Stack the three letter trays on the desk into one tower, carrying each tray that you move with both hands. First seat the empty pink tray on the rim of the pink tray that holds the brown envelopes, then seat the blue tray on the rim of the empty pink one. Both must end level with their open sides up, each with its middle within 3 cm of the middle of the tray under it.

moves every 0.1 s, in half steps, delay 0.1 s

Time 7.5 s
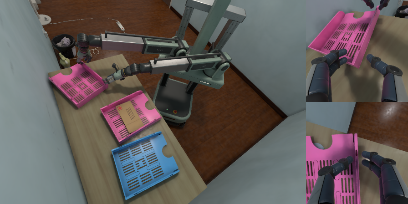C558 R400703447474594521564500577015t500485643i512517645m488517645e440649440 L447704412420559505530532590047t500532645i512468646m488468646e520668416

R493540508t500492503 L476542522
R496532505 L480532517
R497522503 L486524512
R497514501 L491514508
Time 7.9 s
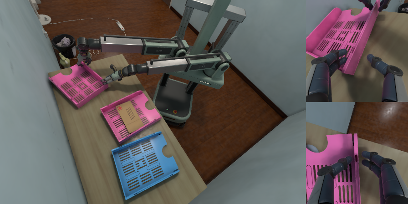C558 R398710448474594521564500577022t500480645i512519646m488519646e438655442 L442711415420559504529533590047t500533645i512468646m488468646e516674419

hold
hold
L502500501
hold
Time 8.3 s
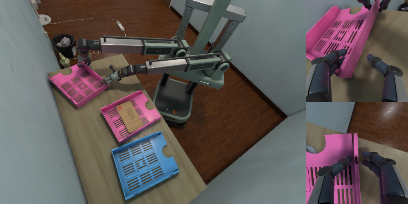C558 R398713448474594521564500577023t500480645i512520646m488520646e438657442 L441713416420560504529533590048t500533645i512468646m488468646e515675420

hold
Rt500505500i500495500m500495500 Lt500495500i500505500m500505500
hold
Rt500505500i500495500m500495500
Rt500505500i500495500m500495500 Lt500496500i500504500m500505500
Rt500505500i500495500m500495500 Lt500496500i500504500
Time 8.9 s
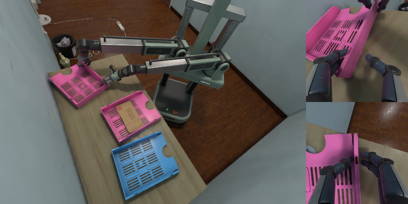C558 R398713448474594521564500577014t500484645i512515647m488515647e438657442 L441713417420560504529533590039t500528645i512473646m488471646e515675420

Rt500505500i500495500m500495500 Lt500496500i500504500m500504500
Rt500505500i500495500m500495500 Lt500496500i500504500m500504500
Rt500504498i500496498m500496498 Lt500496500i500499500m500504500
R502498501t500513493i500490495m500490495 Lt500496500m500505500
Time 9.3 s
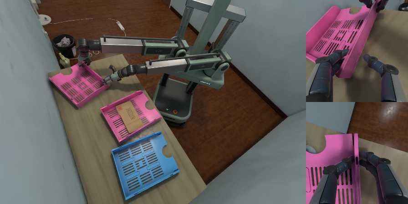C558 R398712448474594521564500577005t500489646i512511647m488511647e438657442 L441713416420560504529533590030t500523645i512476647m488476646e515675420

Rt500522487i500483491m500483491 Lt500496500m500501500
Rt500524486i500482491m500482491 Lt500496500m500499500
Rm500482491 Lt500496500m500499500
Lt500496500
Lt500496500
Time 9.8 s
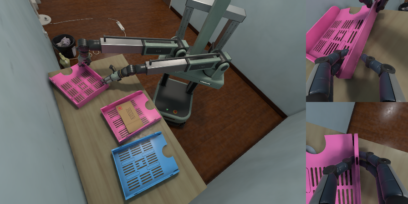C558 R398713448474594521564500577003t500490645i512510646m488510646e438657442 L441713417420560504529533590025t500517645i512474646m488476647e515675420

Lt500496500
Lt500496500
Lt500496500
Lt500496500
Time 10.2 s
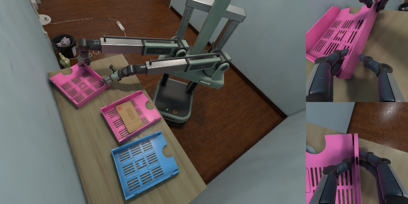C558 R398713448474594521564500577003t500490645i512510646m488510646e438657442 L441713417420560504529533590020t500512645i512474646m488476647e515675420

Lt500496500
Lt500496500
Lt500496500
Lt500496498i500505499m500506499
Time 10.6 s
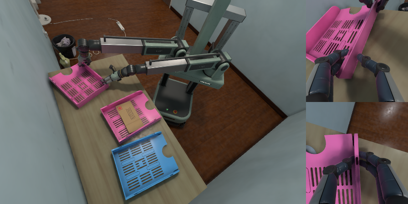C558 R398713448474594521564500577003t500490645i512510646m488510646e438657442 L441713417420560504529533590015t500507645i512474646m488476647e515675420

Lt500488493i500513497m500513496
Lt500481488i500519494m500520493
Lt500482488i500517494m500519493
Lt500482490
Lt500483490
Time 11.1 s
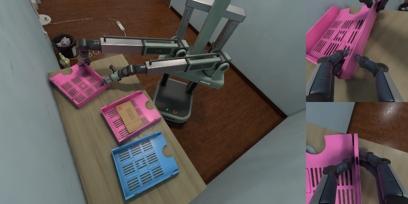C558 R398713448474594521564500577003t500490645i512510646m488510646e438657442 L441713417420560504529533590004t500501642i512480645m488481646e515675420

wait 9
R508496501 L508498501
R520496504 L520498504
R537496510 L538498512
R554498515500498500500 L557498518500498500500
R571498521 L574498524500496500500
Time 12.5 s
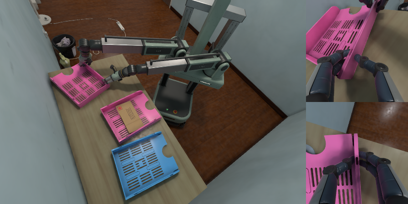C558 R400713449474594521564500577003t500490645i512510646m488510646e440657443 L443713417420560504529533590004t500501642i512480645m488481646e517675421

R583498524500496500500 L586498527
R591496525 L595498530500496500500
R595496526500496500500 L599498532500496500500t500484491i500516494m500518493
R596498527 L601498532
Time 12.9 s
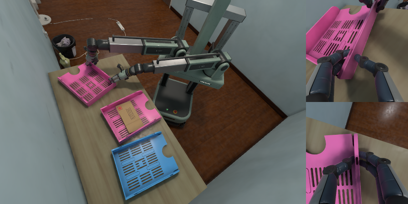C558 R412713453474594520563501578003t500490645i512510646m488510646e453657446 L456713421420560503528533590004t500501642i512480645m488481646e529675426

R598498529500496500500 L601498532500496500500t500489494i500512496m500514495
R598498529 L601498532500496500500t500491496i500510497m500512496
R596496529500496500500 L600498534
R596496527 L600498534500496500500t500489494i500512496m500513495
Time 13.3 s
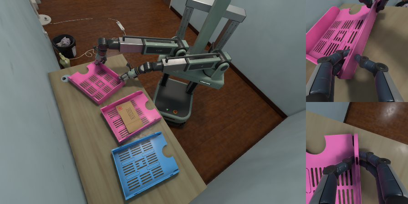C558 R429713458473594520561501579003t500490645i512510646m488510646e472658452 L474713428420560501526533591005t500502643i512480646m488481646e549675433

R596498527 L599498532t500486492i500514495m500515494
R593498525500498500500 L595498530502496501500t500490495i500511497m500512496
R585498523 L586498527i500511496
R570498518500496500500 L572498523500496500500
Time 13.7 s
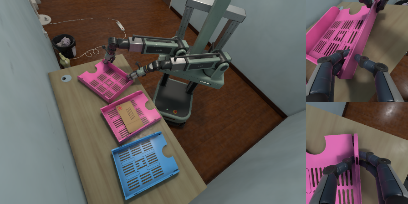C558 R442713462473594519560501580003t500490645i512510646m488510646e483658456 L487713432420560500524533591004t500502643i512480646m488481646e561675438

R552498515 L555498518t500488493i500513495m500515494
R535498509 L536498512t500486492i500514495m500516494
Lt500488494i500512496m500514495
Lt500490495i500511496m500512496
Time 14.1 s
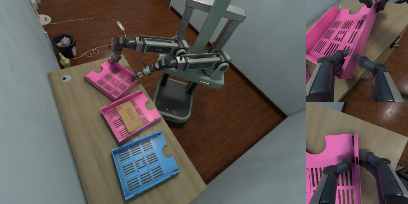C558 R452713465472594519558501581003t500490645i512510646m488510646e493658459 L497713436420560499523533592004t500502643i512480646m488481646e571675441

L504498499
Lt500488494i500513496m500514495
Lt500490495i500511496m500513495
hold
R503496499 Lt500495498i500505498m500506498
Lt500499500i500501500m500501500
Lt500502500i500498500m500498500
Lt500504500i500496500m500496500
Lt500518501i500490500m500490500
